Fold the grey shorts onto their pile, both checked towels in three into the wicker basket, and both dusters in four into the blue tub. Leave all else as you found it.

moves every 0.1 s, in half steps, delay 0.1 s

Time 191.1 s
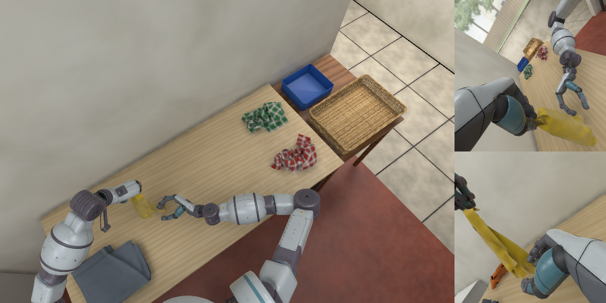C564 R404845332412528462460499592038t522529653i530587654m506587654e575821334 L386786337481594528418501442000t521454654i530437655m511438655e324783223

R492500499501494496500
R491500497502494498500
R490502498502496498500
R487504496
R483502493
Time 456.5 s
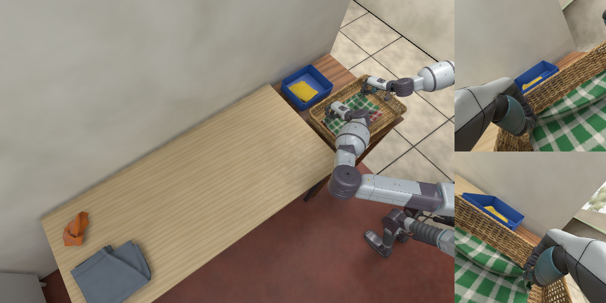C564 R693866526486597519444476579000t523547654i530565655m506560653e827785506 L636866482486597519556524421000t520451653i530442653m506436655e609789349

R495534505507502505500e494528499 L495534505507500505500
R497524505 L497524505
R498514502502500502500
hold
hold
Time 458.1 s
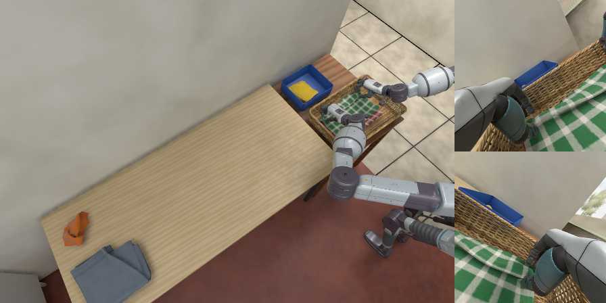C564 R691873529482595527446468577027t521534653i529582655m506582655e825792506 L634874485482595526554532422026t521465653i530420654m506419654e610795351

R499500504502500502500 L497498505502500502500
R498500502 Le500496502
hold
hold
hold
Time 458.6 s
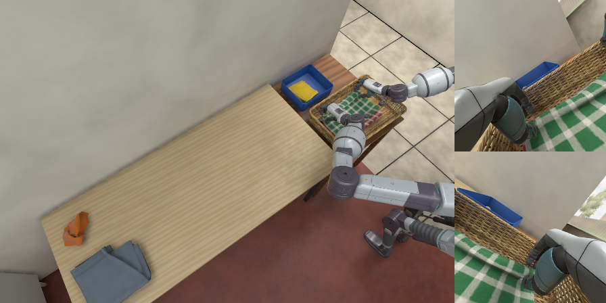C564 R690873530480594528446466577026t521535653i529581655m506581655e825793505 L633873486480594528554534423026t521465653i530420654m506419654e610795351

R497496505 L495498507
R494490511 L492494513
R492482511 L492488513
R495476507e498482502 L494482511
R500470500e500478502 L495470507
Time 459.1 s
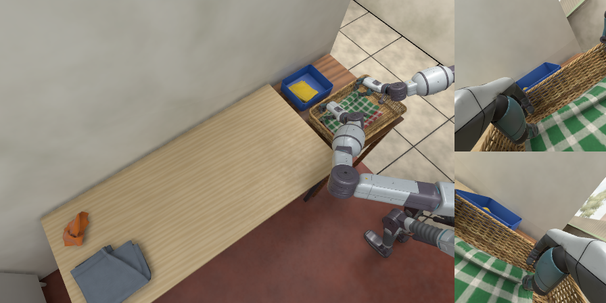C564 R689870532480594528446466577026t521535653i529581655m506581655e824792506 L632872489480594528554534423026t521465653i530420654m506419654e610795352

R502464498e504478501 L498462502
R502462498500500498500e504478501 L500460500
R502464498497500496500e504478501 L500462498498500498500e498474498
R499466496495500497500e502476502 L502466498495500497500e497470496
R501468494493500497500e502474500 L502464498495500495500e498472498
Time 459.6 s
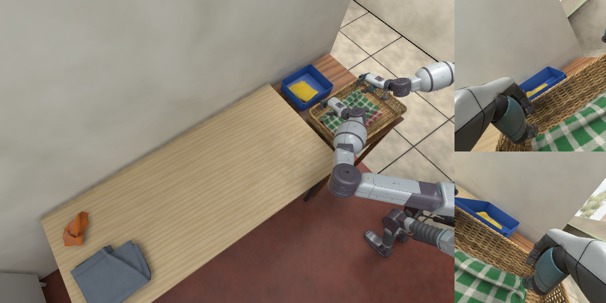C564 R689861531481595527446467577026t521535653i529581655m506581655e825787506 L631862489481594527554533423026t521465653i530419654m506419654e610790352

R503470491493500495500 L505468493493500495500e497474494
R504470487493500495500 L507466491493500497500e497474494
R504470485495500495500 L508468489493498497500
R506470483495500497500 L510468486495500495500
R505470479493500497500 L511470482495500495500
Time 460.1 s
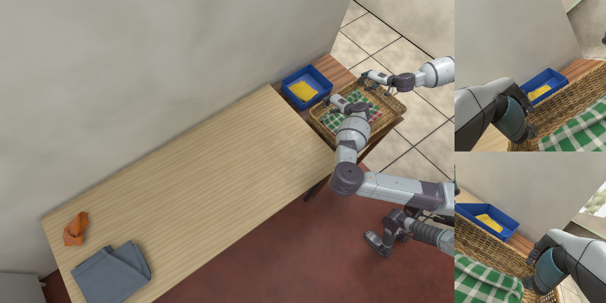C564 R690853528485596522445474579026t521535653i529581655m506581655e826781506 L633854487484596522556527421026t521465653i530419654m506419654e609783351

R505470477493500495500 L513470480493500495500
R506472475495500495500 L515472478493500497500
R508474472495500495500e500474498 L517474477493500497500e499476492
R508474472493500495500 L518474475493500495500e498474486
R508474471493500495500 L520472473493500495500
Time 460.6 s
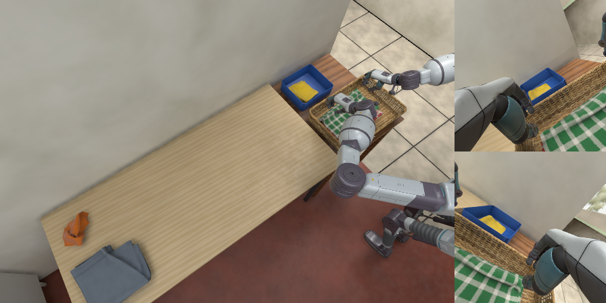C564 R692846521488598517444480580026t521535653i529581655m506581655e827776506 L637846481488598517556521420026t521465653i530419654m506419654e608778347

R509478468493500495500 L520478471493500495500
R508480471495500497500 L520478473493500497500
R506486475495500497500 L517484477495500497500
R505490481 L512488484495500497500
R502494490498500498500 L505494491
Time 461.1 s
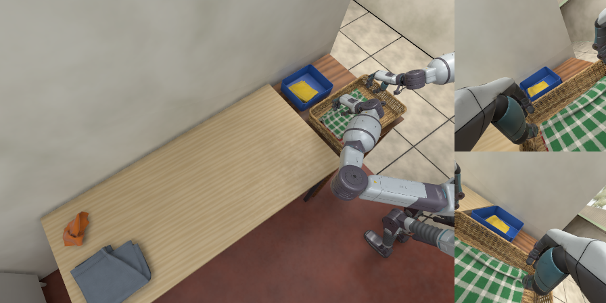C564 R694841513491599512443485581026t521535653i529581655m506581655e827772506 L642841474492599512557515419026t521465653i530419654m506419654e608774344

hold
hold
hold
R500494502500492502500t500499500i500501500m500501500 L494498503500502500500t500503500i500496500m500496500
R501490504499484504500e524496496 L484496504500506500500t500507500i500493500m500493500
R501486506499476506500e540494494 L477492508500508500500t500510500i500490500m500490500e498488486
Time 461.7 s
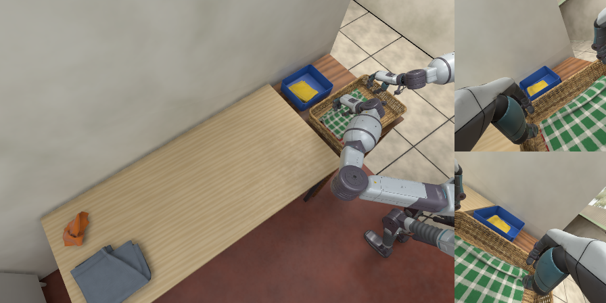C564 R694840512491599511442486580026t521535653i529581655m506581655e828771506 L642840473492599511556513419027t521466653i530419654m506418654e608774343

R501484506497470509500e545496493 L471490508498510500500t500509500i500491500m500491500e500486490
R501480506498468510500 L469490511498512498500
R501484506496466511500 L467494511498512498500m500498500
R501482508496466511500 L467490511500512498500
R502482510498466510500 L467490511500512500500
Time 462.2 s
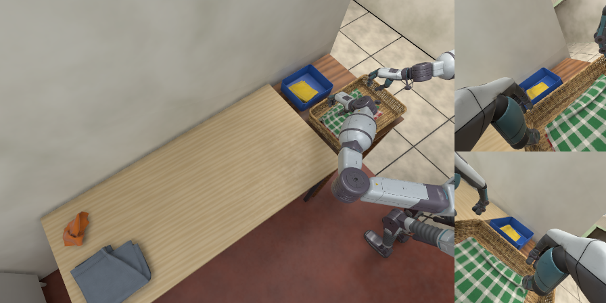C564 R694836514482598506424482562027t521534653i529582655m506582655e839770504 L635838475494599510549512413049t521476653i530407654m506407654e608772340

R501482508498466510500 L467490511500510500500
R501482508498466510500e525486494 L467490511500510498500
R501480508496466511500 L467490511500512498500
R499480508496466511500e510492498 L467492509498512500500e499490496
R500482510498466510500e506500501 L467492511498512500500e500488500
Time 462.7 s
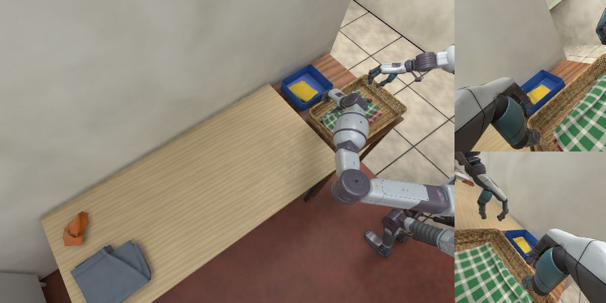C564 R694831515473596498410476536027t521534653i529582655m506582655e846768502 L626836479496599510539511409050t521477653i530407654m506407654e608771338

R500482510497466509500e502524502 L467490511498512498500
R500482510497468509500e499544504 L467490511500510498500
R499484508495468509500e495552505 L469492511500510500500
R499486508497472509500e496540503 L475494508500510500500
R499486506499480508500e490530503 L481492507500506500500
